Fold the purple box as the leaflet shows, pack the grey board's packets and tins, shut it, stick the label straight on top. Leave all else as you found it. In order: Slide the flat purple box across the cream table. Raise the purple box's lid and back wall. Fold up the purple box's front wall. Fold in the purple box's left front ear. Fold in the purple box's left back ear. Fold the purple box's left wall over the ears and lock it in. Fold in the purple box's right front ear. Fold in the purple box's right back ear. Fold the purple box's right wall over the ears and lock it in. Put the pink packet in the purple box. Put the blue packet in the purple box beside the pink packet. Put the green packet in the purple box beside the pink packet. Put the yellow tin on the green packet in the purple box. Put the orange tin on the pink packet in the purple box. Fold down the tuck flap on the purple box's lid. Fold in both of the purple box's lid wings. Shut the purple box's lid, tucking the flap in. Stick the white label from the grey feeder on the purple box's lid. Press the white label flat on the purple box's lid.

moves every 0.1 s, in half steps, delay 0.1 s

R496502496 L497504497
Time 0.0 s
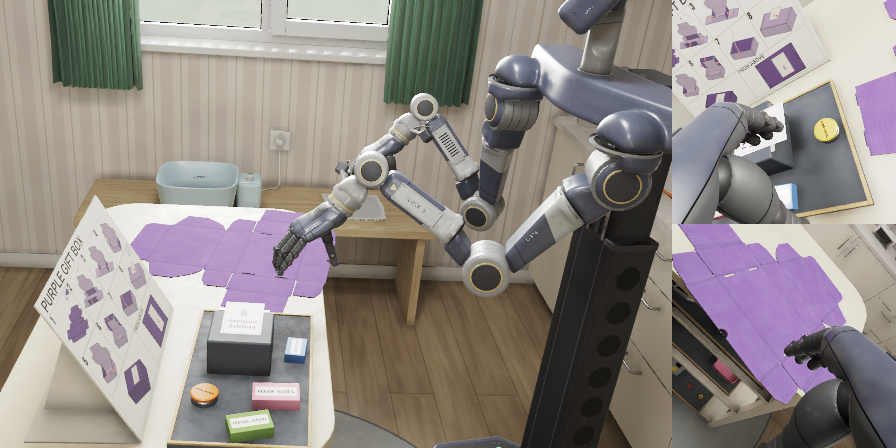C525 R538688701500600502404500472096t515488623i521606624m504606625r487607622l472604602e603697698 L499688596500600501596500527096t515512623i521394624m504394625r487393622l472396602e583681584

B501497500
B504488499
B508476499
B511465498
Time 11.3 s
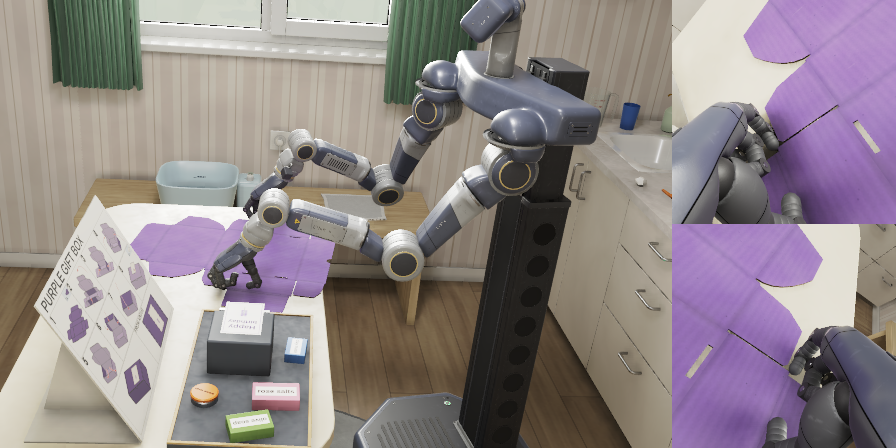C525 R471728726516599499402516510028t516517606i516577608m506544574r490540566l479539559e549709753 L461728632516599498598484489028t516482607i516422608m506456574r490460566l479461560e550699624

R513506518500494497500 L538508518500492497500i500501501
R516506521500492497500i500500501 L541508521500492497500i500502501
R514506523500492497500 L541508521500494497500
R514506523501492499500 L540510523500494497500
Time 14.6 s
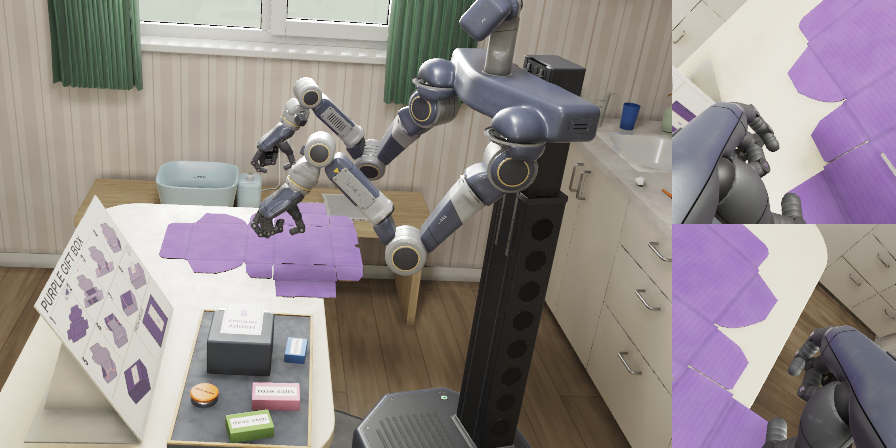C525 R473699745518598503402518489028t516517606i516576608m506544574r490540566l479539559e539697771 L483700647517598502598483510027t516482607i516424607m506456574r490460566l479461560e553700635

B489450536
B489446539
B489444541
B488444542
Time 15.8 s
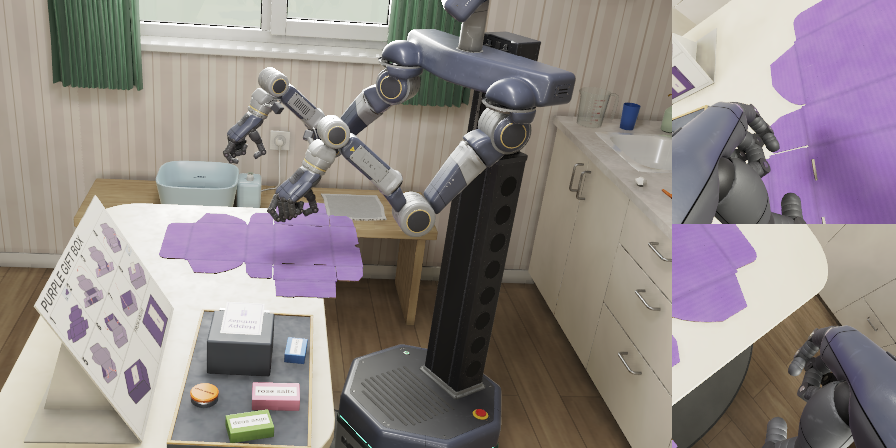C525 R451700762516598507410518461027t516517606i516576608m506544574r490540566l479539559e505696806 L490700671516598506591483538027t516482607i516424607m506456574r490460566l479461560e559698680

hold
hold
hold
hold
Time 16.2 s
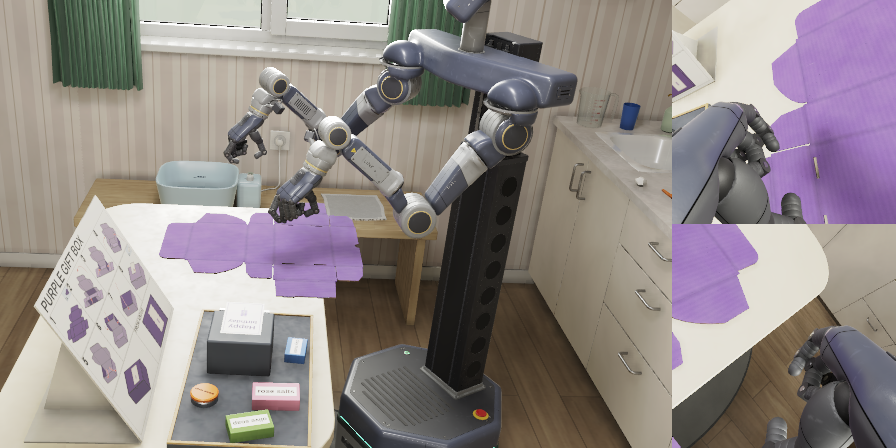C525 R452699761516598507410518461027t516517606i516576608m506544574r490540566l479539559e505697806 L491700670516598507591483538027t516482607i516424607m506456574r490460566l479461560e559698680

hold
hold
hold
R497508497 L499508496
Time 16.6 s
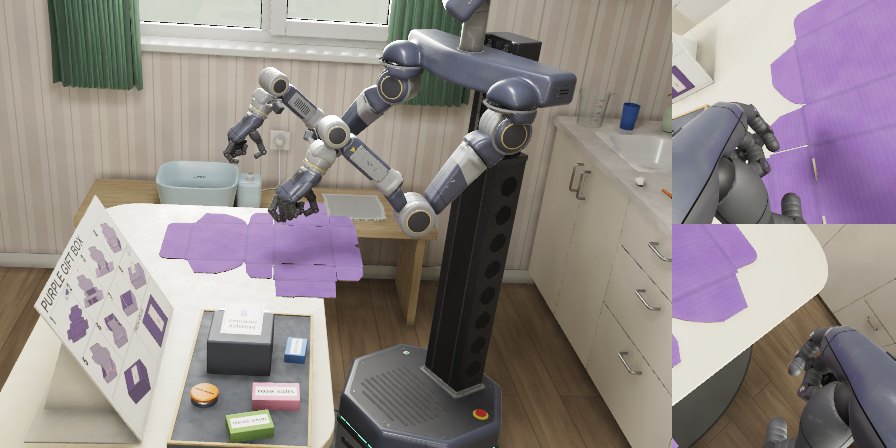C525 R452700762516598507410518461027t516517606i516576608m506544574r490540566l479539559e505697806 L491700670516598507591483538027t516482607i516424607m506456574r490460566l479461560e559698680

R497522497e516526510 L499522499e507526507
R497536497e513542510 L496538499e507544507
R497544497e514550511 L497548497e507550507
R497544497e514548511 L496546496e507548507
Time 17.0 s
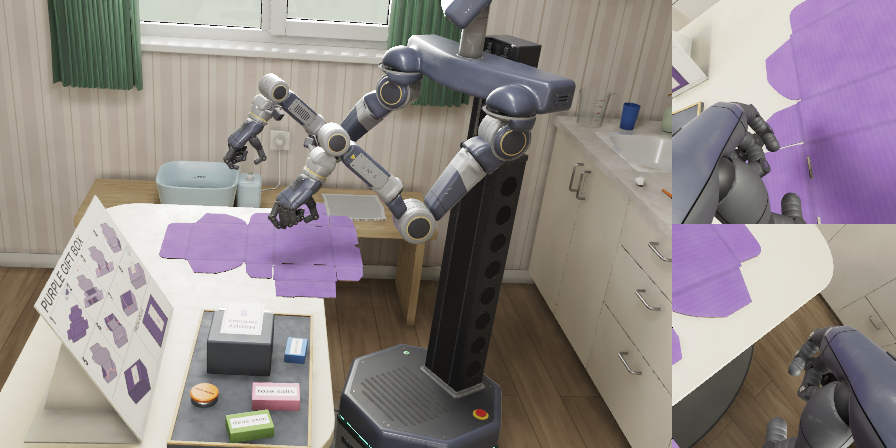C525 R452705762516598507410518461027t516517606i516576608m506543574r490540566l479539559e506701806 L491705670516598507591483538027t516482607i516424607m506456574r490460566l479461560e559703680

R497536497e511542511 L497536497e504542504
R497520497e510526510 L497520497e503526506
hold
R499502496
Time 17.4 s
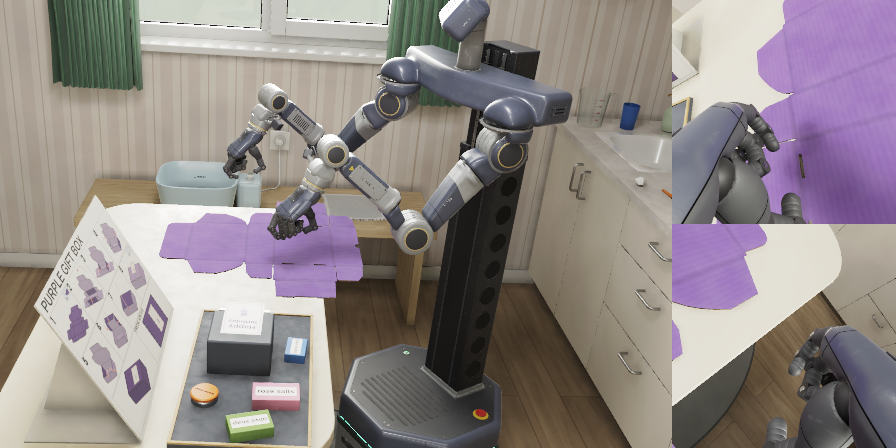C525 R452711762516598507410518461027t516517606i516576608m506544574r490540566l479539559e505708806 L491711670516598507591483538027t516482607i516424607m506456574r490460566l479461560e559710680

hold
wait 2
Lt507497502i500495503m500500503
Lt532481503i500478508m499497521r500503508l500500502
Lt548461494i504453502m497462549r497485541l499498521
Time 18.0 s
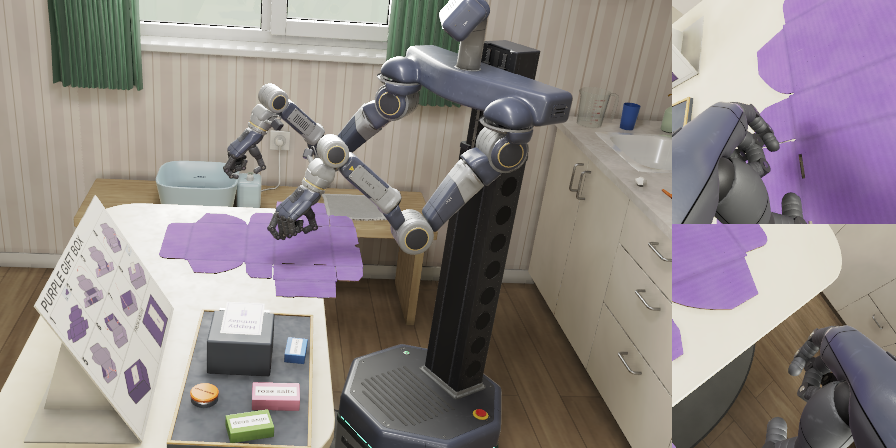C525 R452711762516598507410518461027t516517606i516576608m506543574r490540566l479539559e506708806 L491711670516598507591483538027t518482607i516423608m506456575r490460566l479461560e559710680

Lt543444479i508446490m498409536r493437552l490471542
Lt516439468i508460483m499401505r493404525l481428529
Lt490450471i507483488r496419493l483424504
Lt487472482i504493493m501479486l490453486
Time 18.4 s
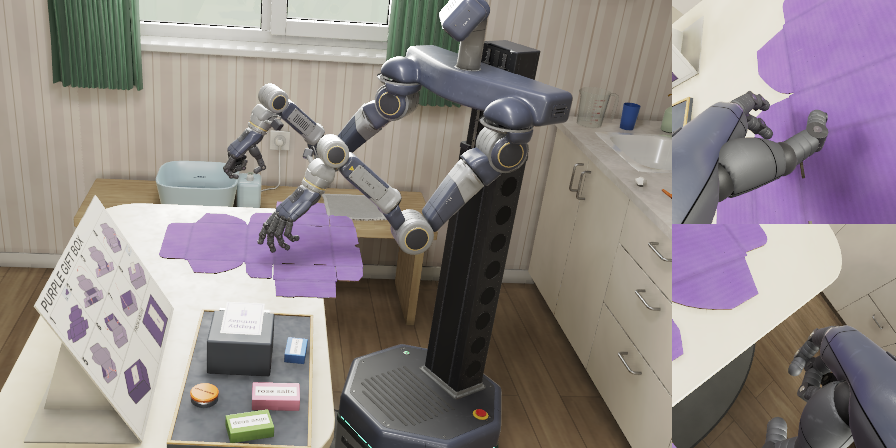C525 R452711762516598507410518461027t516517606i516576608m506543574r490540566l479539559e506708806 L491711670516598507591483538041t571435597i521368607m503391627r485422620l475446596e559710680

Lt492490494m501494494l499485490
Lt494497500m500496495r499491492l500493493
Rt501499502i500502503m500500502 Lm500496495l500495495
Rt502494510i501509511m499502515 Lm500497496
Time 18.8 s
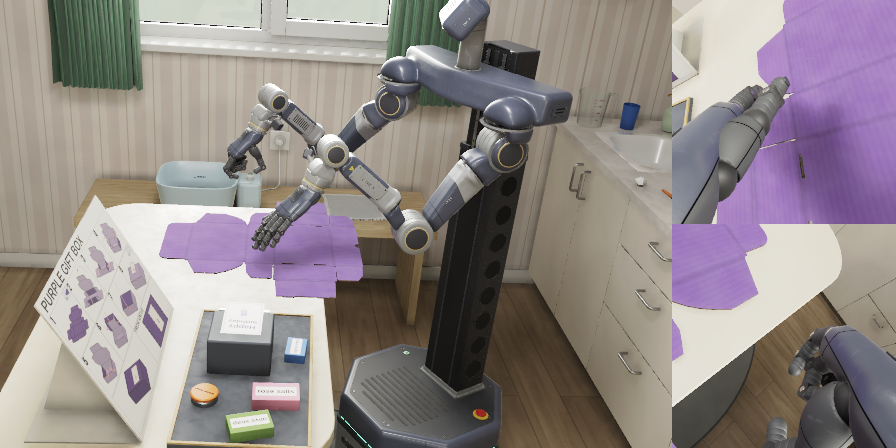C525 R452711762516598507410518461027t516517606i516576608m506543574r490540566l479539559e506708806 L491711670516598507591483538029t559397574i527357597m504350606r483359602l460380589e559710680

Rt501485516i502520516m499515536 Lt500501500r500498497
Rt498476514i504521512m500547546 Lt501500500
Rt498479506i505514504m501558532 Lt499500500r500498498
Rt500488500i505508500m501544512 Lr500499498
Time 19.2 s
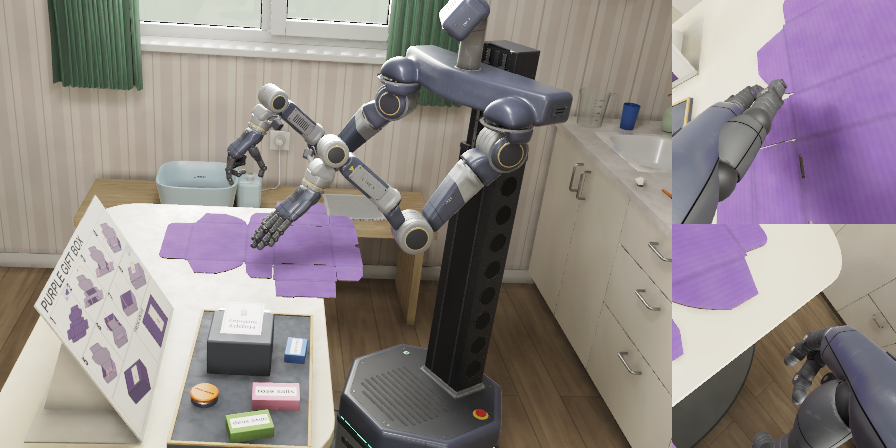C525 R452711762516598507410518461063t517501623i518597625m505561614r490540566l479539559e506708806 L491711670516598507591483538030t557397574i527357597m504347602r482356599l460377585e559710680

Rt499494498i504505499m501521500 Lr500498498
Rt499497499 Lr500500499
Lr500501500
Lr500501501
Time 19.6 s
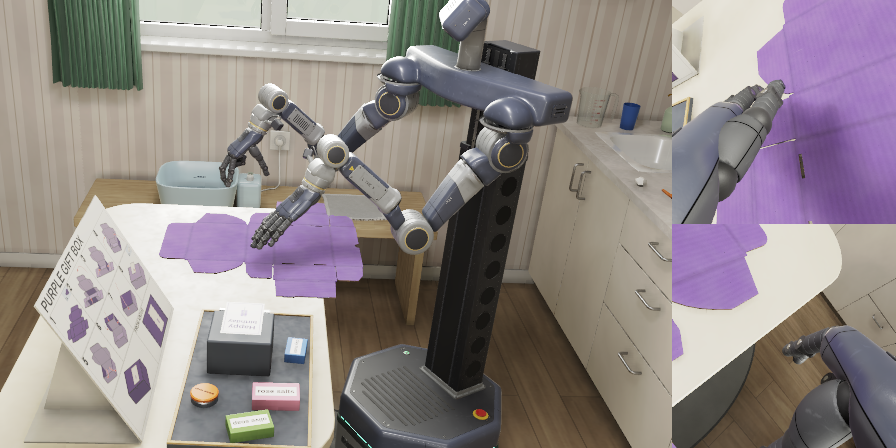C525 R452711762516598507410518461096t515488623i523604625m506606625r490540566l479539559e506708806 L491711670516598507591483538030t555396574i527357597m504347602r482354597l460377585e559710680

hold
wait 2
L497500494499502501500
L496496490499506504500e507506493
L494492486499510504500e508504483
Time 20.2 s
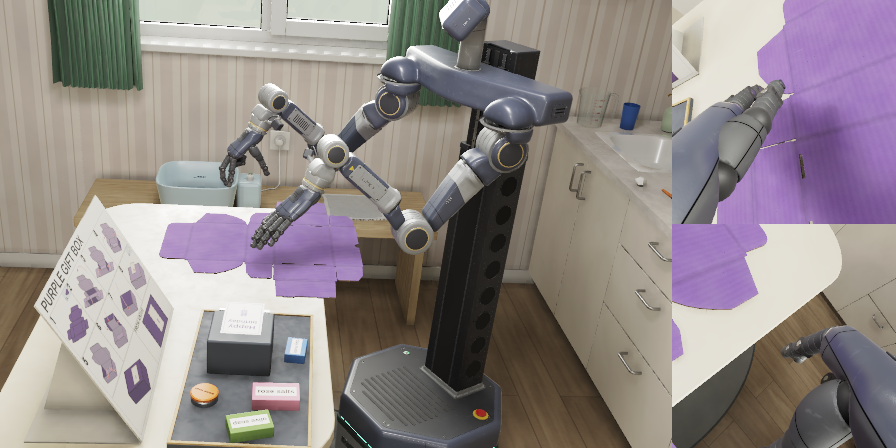C525 R452711762516598507410518461096t515488623i524602625m506606625r490540566l479539559e506708806 L491711670516599506591483538030t555396574i527357597m504347602r482355598l460377585e559710680

L497488480497512506500e511504477
L497486477494516508500e514504472
L499484476493522510500e518504465
L500482475492524508500e521502459
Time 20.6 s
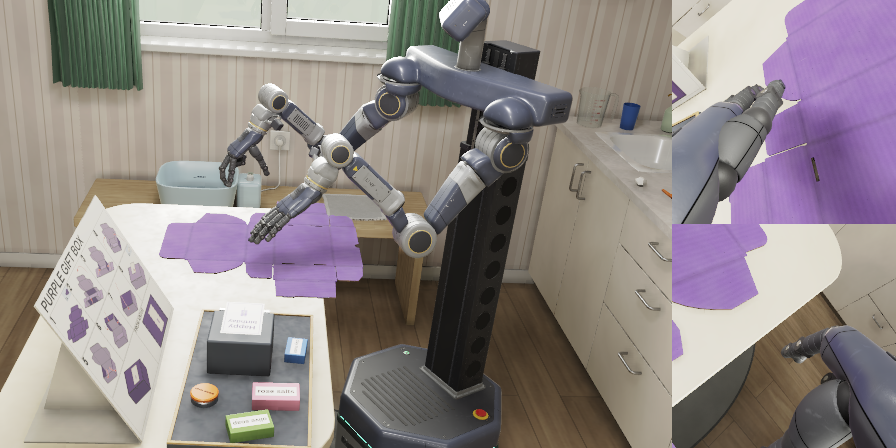C525 R452711762516598507410518461096t515488623i524602625m506606625r490540566l479539559e506708806 L490708667512599503594488531030t555396574i527357597m504347602r482355598l460377585e561710674

L506482475490526510500e524500453
L508486475490530510500e533502448
L516490476489532508500e538500445
L521494479487534507500e544498445
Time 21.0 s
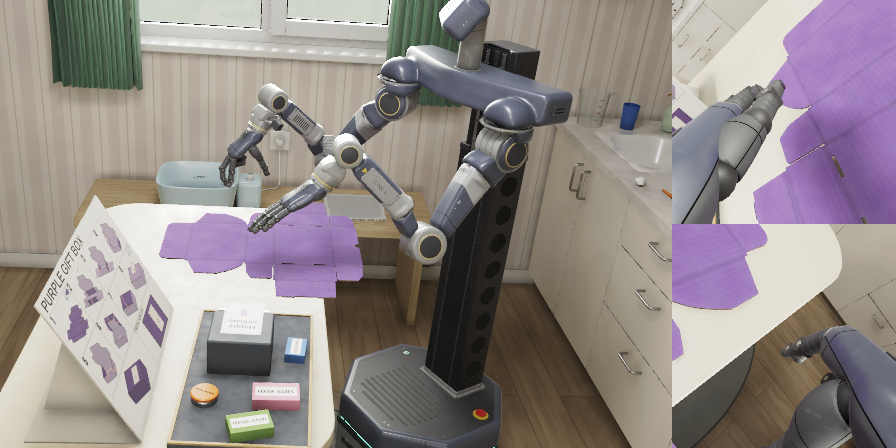C525 R452711762516598507410518461096t515488623i524602625m506606625r490540566l479539559e506708806 L491704662504600494599497512030t555396574i527357597m504347602r482355598l460377585e565709663

L527500482487536504500e550498445
L531506486490538501500e557496443
L540514492492540500500e565496446
L547520496494540500500e571498452
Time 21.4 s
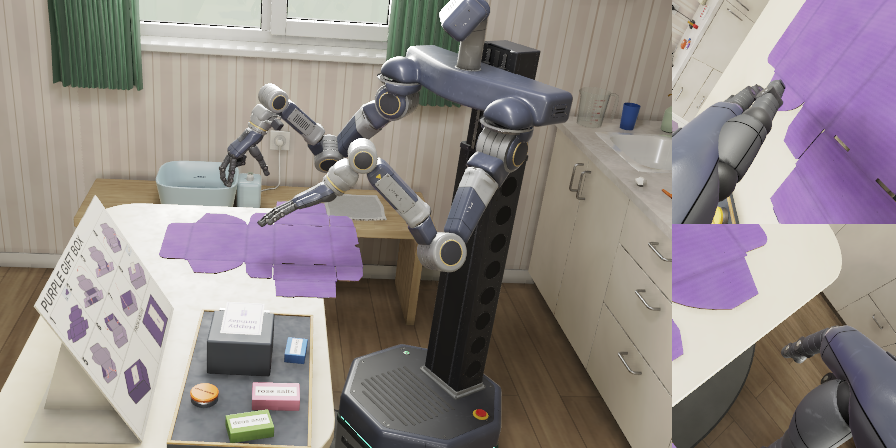C525 R452711762516598507410518461096t515488623i524602625m506606625r490540566l479539559e506708806 L498703657496598483598501481030t555396574i527357597m504347602r482355598l460377585e575708650

L551526503497538497500e575496456
L557530508499536496500e578494462
L561532513503536494500e582494469
L562532517507534496500e583494476
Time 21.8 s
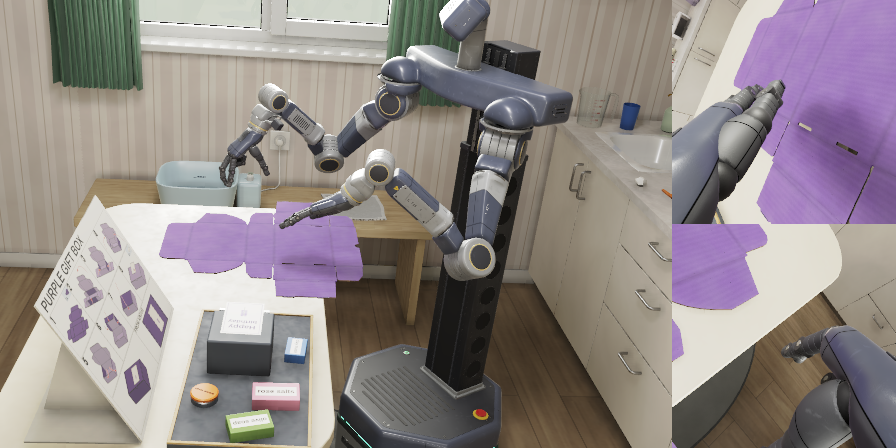C525 R452711762516598507410518461096t515488623i524603625m506606625r490540566l479539559e506708806 L510708658491598480588499453030t555396574i527357597m504347602r482355598l460377585e591706640

L562530523510532496500e583494482
L562530528513528496500e582494489
L559526528514526494500e581494496
L557520528516522496500e575494501
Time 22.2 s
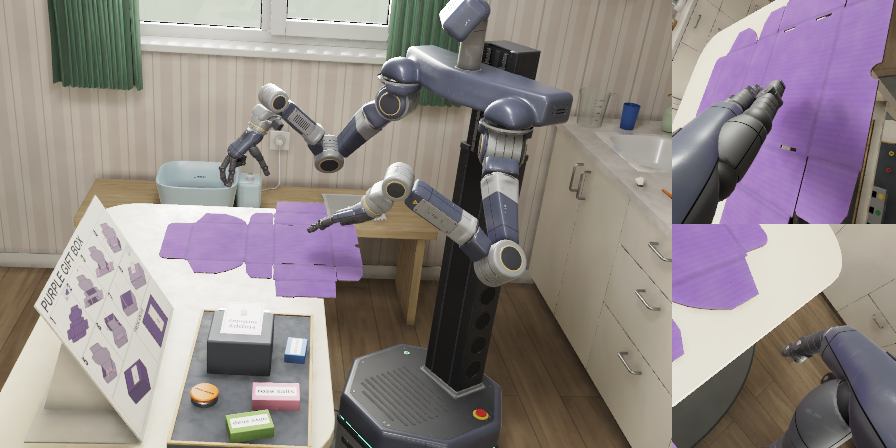C525 R452711761516598507410518461096t515488623i524603625m506606625r490540566l479539559e505708806 L523713663490599487576499435030t555396574i527357597m504347602r482355598l460377585e607705636

L551516528517518497500e571496506
L545514528517516497500e565498509
L537510525516514499500e559498511
L530506521513510499500e552498513
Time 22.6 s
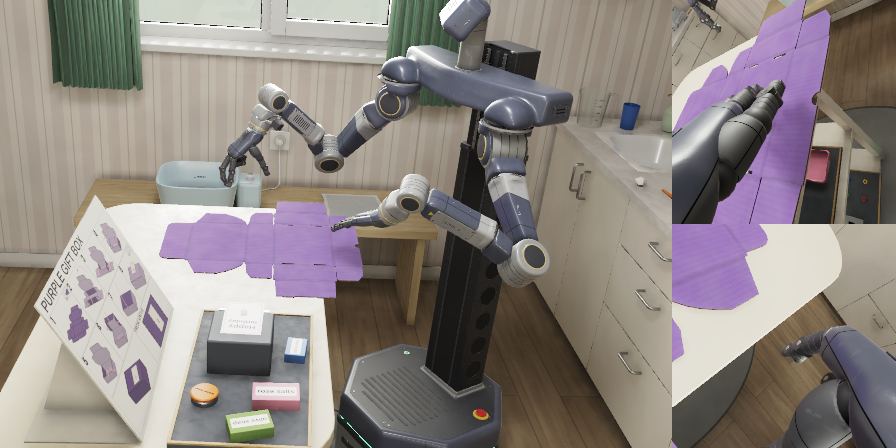C525 R452711761516598507410518461096t515488623i524603625m506606625r490540566l479539559e506708806 L537718672491600502563507423030t555396574i527357597m504347602r482355598l460377585e619703635

L521504516510506499500e545498514
L514504511508504500500e538500513
L508504506506504500500e531502511
Le524502510
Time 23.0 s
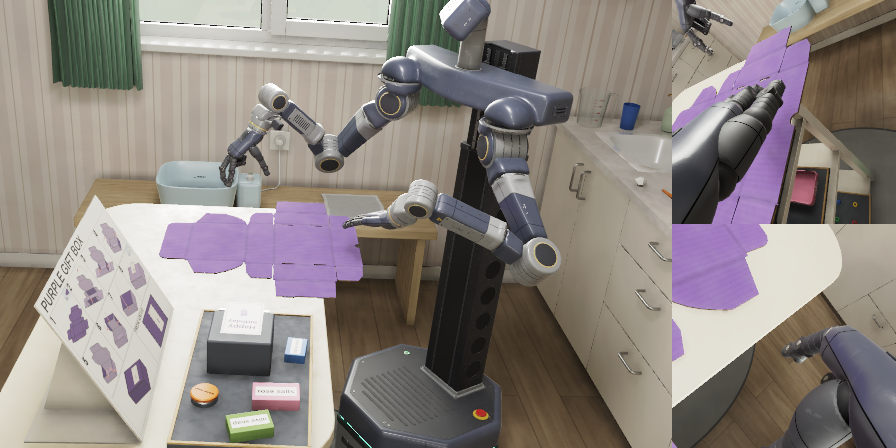C525 R452711761516598507410518461096t515488623i524603625m506606625r490540566l479539559e506708806 L543718676491599510558513420030t555396574i527357597m504347602r482355598l460377585e625703636

L497502497501500499500
hold
hold
hold
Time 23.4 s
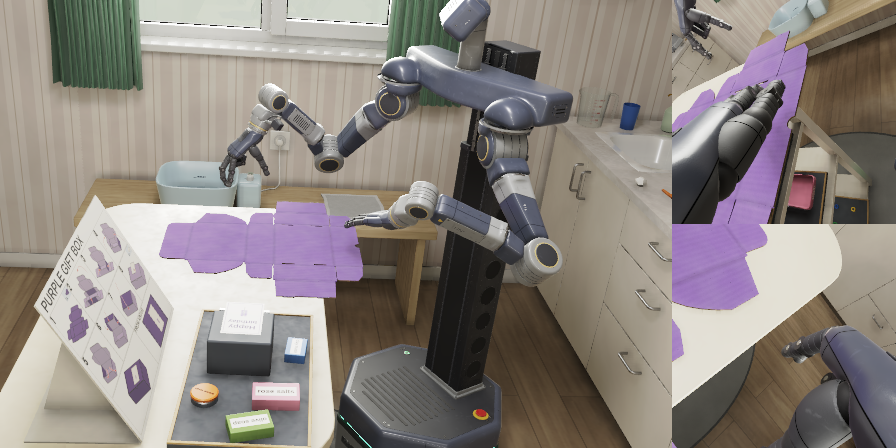C525 R452711761516598507410518461096t515488623i524603625m506606625r490540566l479539559e505708806 L543718677492599511558514420030t555396574i527357597m504347602r482355598l460377585e625703636

hold
hold
L496502496
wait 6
R486498486490492507500t500513501i500494500m500493500 L496504499
R476492473480482514500t500518501i500489500m500487500 L496508499
R473490470477480517500t500516501i500489500m500487500 L497508497
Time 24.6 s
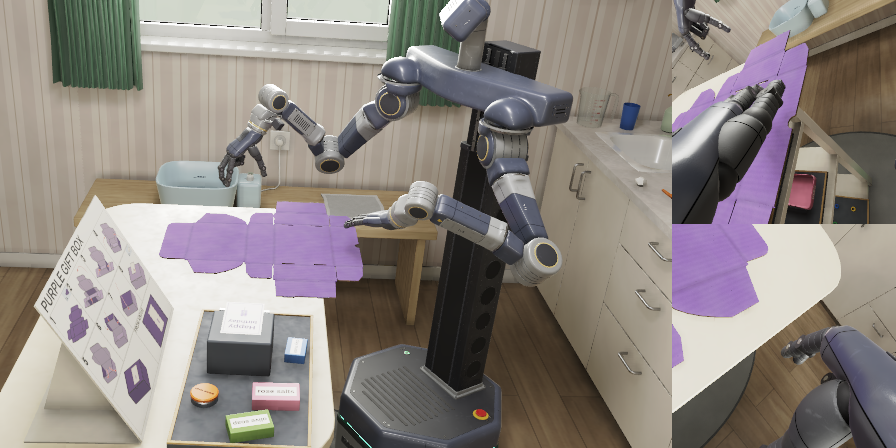C525 R450711759512599503411512456090t515495624i524599626m506602625r490540566l479539559e506709806 L543718677492599511558514420030t555396574i527357597m504347602r482355598l460377585e625703636

R472492472476480518500t500507500i500489499m500487500 L497508497
R473494470476478518500t500505500i500495500m500495500 L497508497
R472492469476478516500i500495500m500495500 L497508497
R472494469476480516500t500504500m500498500r500500499 L497508497
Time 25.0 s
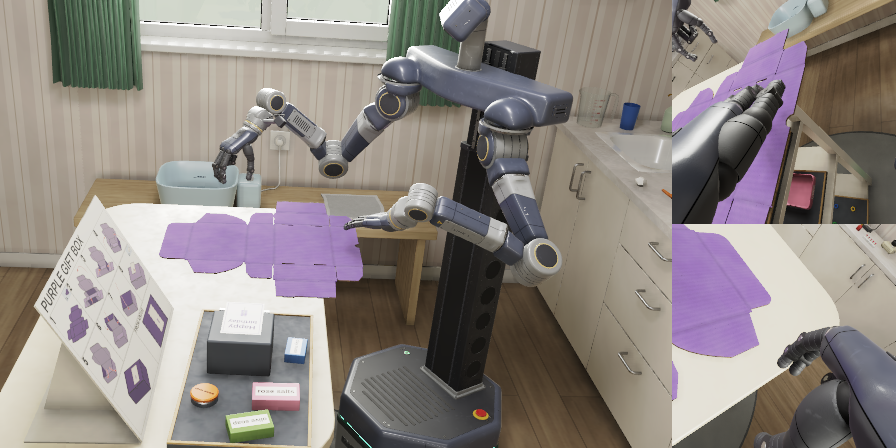C525 R444708752500599486419492442065t515507624i524587625m506588625r490540566l479539559e509712805 L543720677492599511558514420030t555396574i527357597m504347602r482355598l460377585e625703637

R472494472477480517500t500513500i500492500m500493500r500501498l500501499 L497508497
R472494472477480517500t500504500i500498500m500498500r500501500l500501500 L497508497
R470494470475480517500t500497500i500501500m500499500r500500501l500500501 L497508497
R470494470475480517500 L497508497
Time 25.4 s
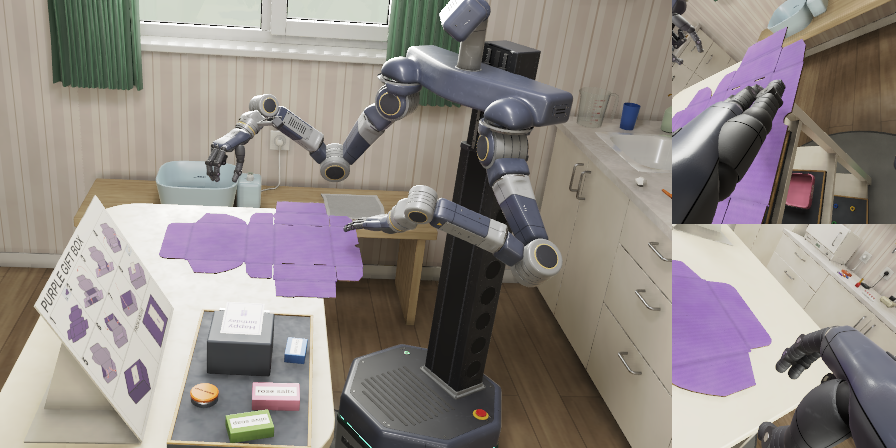C525 R439706746492595471430474434051t515516624i524582625m506583625r490540565l479539559e511714803 L543721677492599511558514420030t555396574i527357597m504347602r482355598l460377585e626704638

R472494472477480517500 L497508497
R472494472477480517500 L497508497
R470496470476478518500 L497510497
R470496470476478518500 L497510497
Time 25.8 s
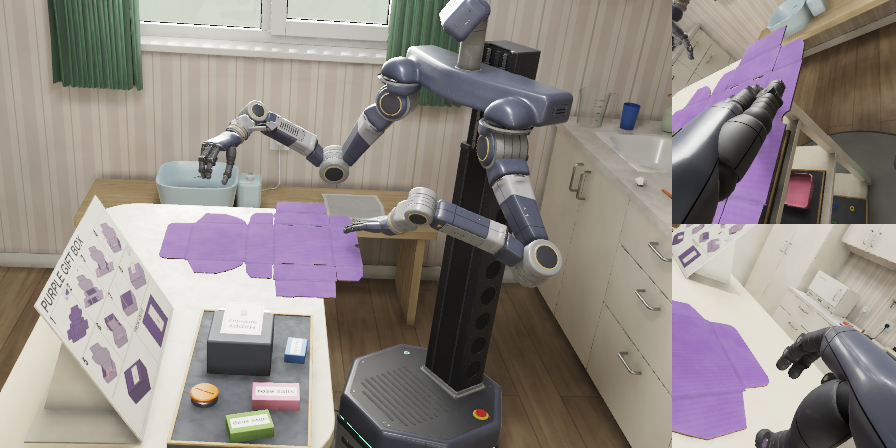C525 R432703739486585450448450431060t515510624i524584625m506584625r490540566l479539560e510714800 L543722677492599511558514420030t555396574i527357597m504347602r482355598l460377585e626704638

R469496469476480516500 L497508497
R467496470476480516500 L497508497
R469496472477480517500 L496508496
R469498469477480517500 L496508496
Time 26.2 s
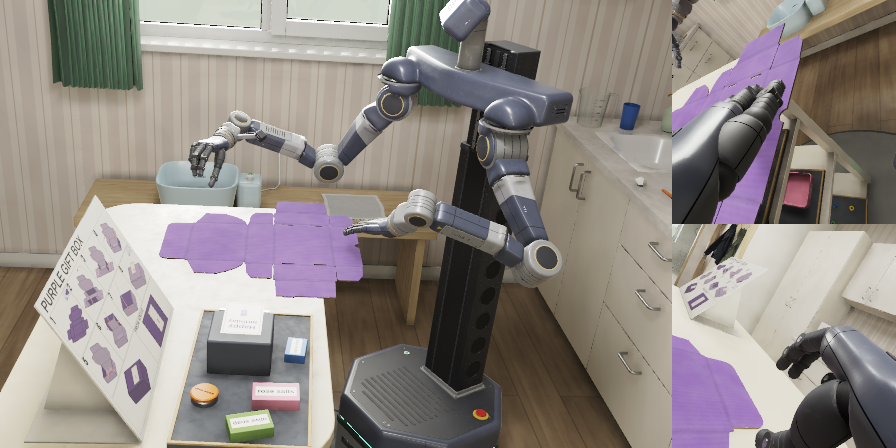C525 R427701732485574435464435434060t515510624i524584625m506584625r490540566l479539560e506713796 L543723677492599511558514420030t555396574i527357597m504347602r482355598l460377585e627705639

R467504467477480517500 L497508497
R463510466477480517500 L499508499
R460520463477480517500 L497508497
R458546460483486514500 L497508497
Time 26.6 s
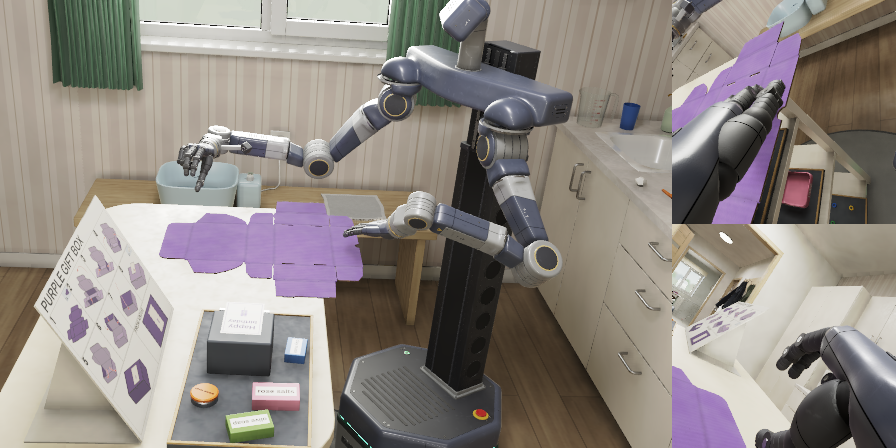C525 R420700724488558419486418444060t515510624i524584625m506584625r490540566l479539560e498707790 L543725677492599511558514420030t555396574i527357597m504347602r482355598l460377585e627705640

R458572460490492507500 L497508497
R467560473494496503500
R479532490 L499504496
R484516499
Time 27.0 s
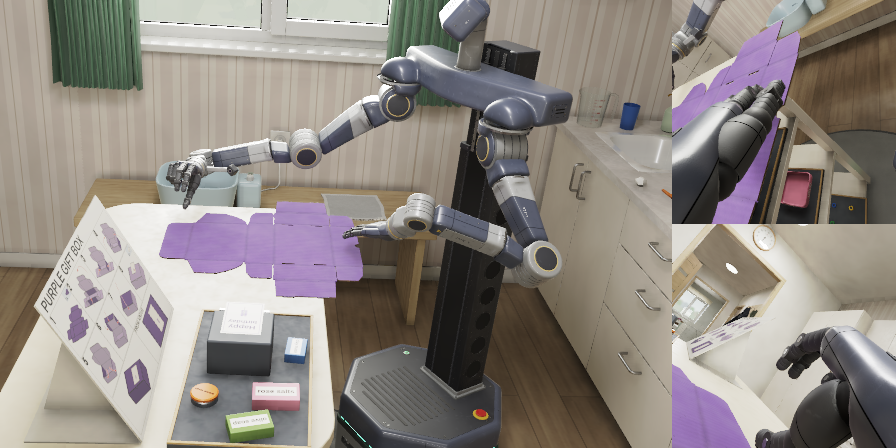C525 R415709717490550414494413450060t515510624i524584625m506584625r490540566l479539560e488697780 L543725677492599511558514420030t555396574i527357597m504347602r482355598l460377585e627706640

R486512500503500500500
hold
hold
hold
R486510500
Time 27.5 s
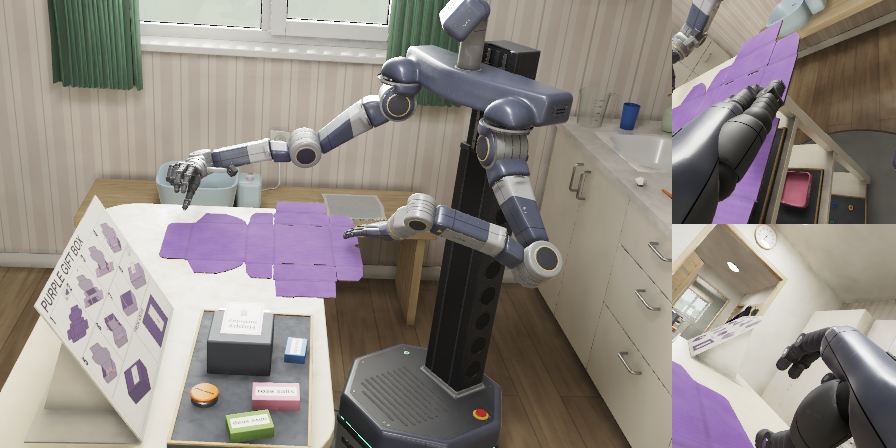C525 R415710717490551414494414449060t515510624i524584625m506584625r490540566l479539560e487696780 L543725677492599511558514420030t555396574i527357597m504347602r482355598l460377585e627706640

R484512501
hold
hold
R484516496499500499500 L497516497
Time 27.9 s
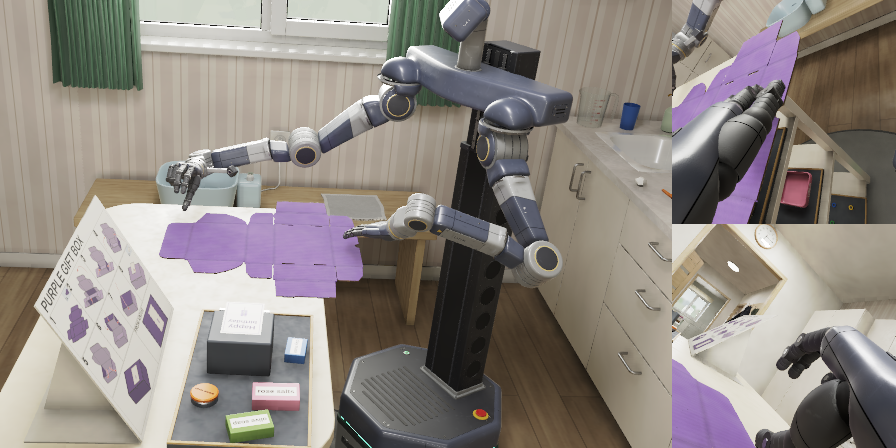C525 R414710717490551415494414449060t515510624i524584625m506584625r490540566l479539560e487695780 L543725677492599511558514420030t555396574i527357597m504347602r482355598l460377585e627706640

R484522493 L497528497
R483524492 L497532497
R483526492 L497530497
R483522494500500497500 L496524496
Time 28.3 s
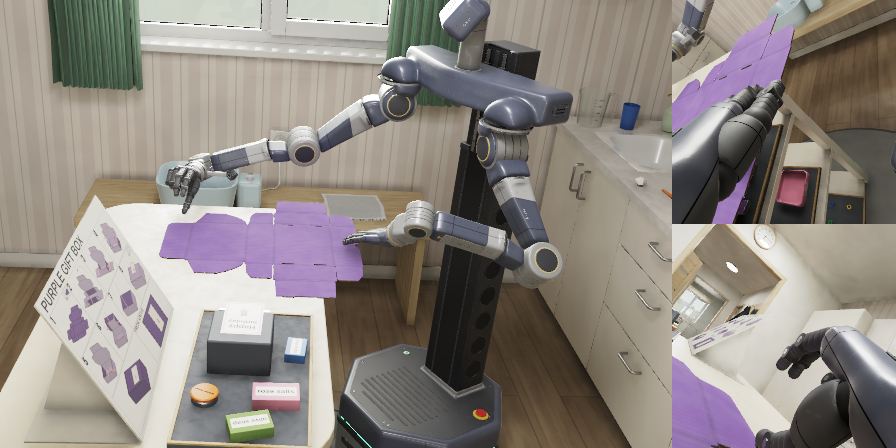C525 R414712716490550414494414450060t515510624i524584625m506584625r490540566l479539560e486694779 L543731677492599511558514420030t555396574i527357597m504347602r482355598l460377585e628708642

L496518496
L497516497
L497516497
L497516497e527498513
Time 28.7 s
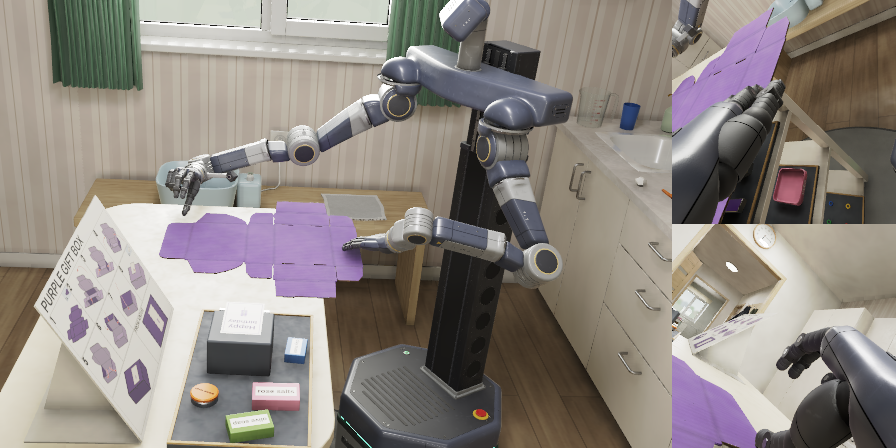C525 R414713716490550414494413450060t515510624i524584625m506584625r490540566l479539560e486694778 L543734677492599511558514420030t555396574i527357597m504347602r482355598l460377585e629709644

L497516497
L497516497m500501501
R483514497 L497516497m500501502
R484516484
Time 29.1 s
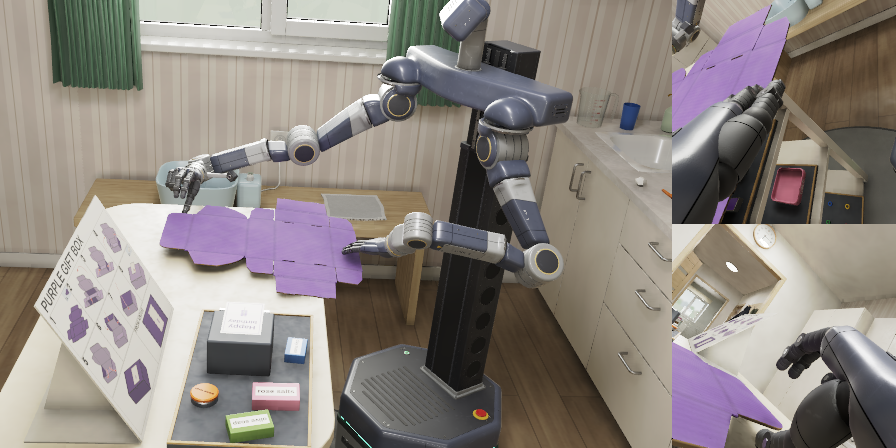C525 R414713716490550414494414450060t515510624i524584625m506584625r490540566l479539560e486694778 L543737677492599512558514420030t555396574i527357597m504346601r482355598l460377585e630709645

R487516467 L497506497
R489516460 Lm501500500
R489518463
R486518477
